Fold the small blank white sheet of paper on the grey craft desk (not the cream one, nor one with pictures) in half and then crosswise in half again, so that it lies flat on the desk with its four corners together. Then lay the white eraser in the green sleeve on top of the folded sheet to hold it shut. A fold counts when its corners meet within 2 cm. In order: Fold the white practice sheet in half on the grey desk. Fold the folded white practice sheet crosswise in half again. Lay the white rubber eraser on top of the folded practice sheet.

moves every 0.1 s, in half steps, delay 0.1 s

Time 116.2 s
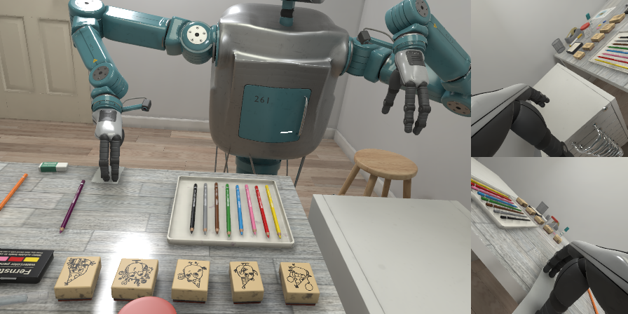C525 R442593415505597476519475405077t507474616i521566626m504566625e400527508 L590554428500600500494500600096t515512623i521394624m504394625e648546465

R500502493541500506500
R501504495538498505500
R502504496534498506500
R502506499521500504500
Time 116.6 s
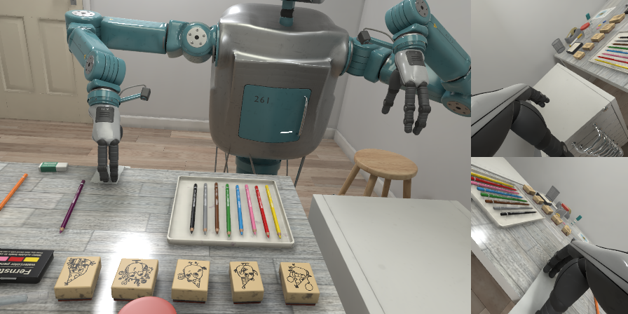C525 R442592415500600500520500402077t507474616i521566626m504566625e400537501 L590554428500600500494500600096t515512623i521394624m504394625e648546465

R501508502510500501500
R502510503
hold
hold
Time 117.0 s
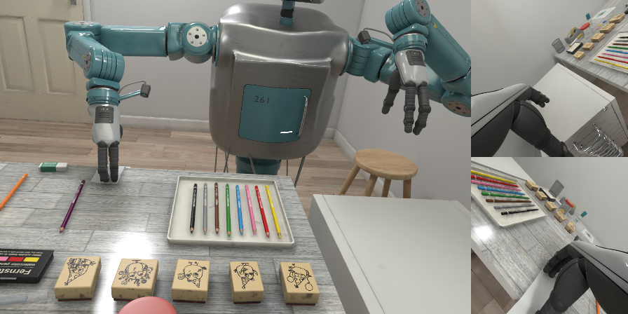C525 R442592415500600503520503402077t507474616i521566625m504566625e400540499 L590554428500600500494500600096t515512623i521394624m504394625e648546465

R500500500500500500500
hold
R499502498
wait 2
R501506502
